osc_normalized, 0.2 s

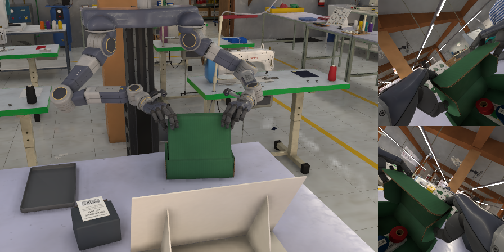R 552 -49 176, 61 25 -75, 75 13 65, 40, tips 12 21 124, 23 77 125, 6 74 124, -10 40 60, -21 41 54. L 612 151 176, 37 -54 -75, -55 52 -65, 38, tips 13 -22 123, 23 -77 125, 6 -73 123, -10 -40 60, -21 -40 54. Base. Camera 1885 -482 732, -87 33 -36, 35 94 0

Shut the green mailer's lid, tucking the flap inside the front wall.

[-0.063, 0.009, -0.060, 0.013, -0.038, 0.084, 0.23, 0.000, 0.000, 0.000, 0.002, -0.008, 0.000, 0.000, 0.000, 0.000, 0.000, 0.000, 0.000, 0.000, 0.000, 0.000, -0.060, 0.021, -0.058, -0.021, -0.029, -0.071, 0.27, 0.004, -0.006, -0.001, 0.000, 0.000, 0.000, 0.000, 0.000, 0.000, 0.000, 0.000, 0.000, 0.000, 0.000, 0.000, 0.000, 0.000, 0.000]
